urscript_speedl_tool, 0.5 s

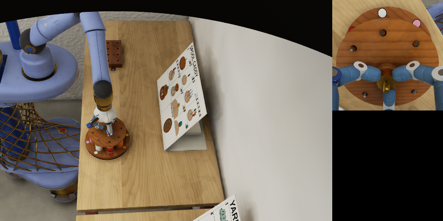R -149 1416 1024, 2 100 -1, -41 1 91, 21, tips 0 -19 132, 16 7 131, -16 12 133. Base. Camera 1512, 6 78 63, 100 -7 0

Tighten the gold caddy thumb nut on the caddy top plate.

speedl(in_tool([0.001, 0.001, 0.001, -0.01, 0.00, 0.52]), a=5)
rq_move(243)
set_thumb([0.000, 0.000, 0.000])
set_index([-0.001, 0.005, 0.000])
set_middle([0.000, 0.000, 0.000])
set_base([0.000, 0.000, 0.000])
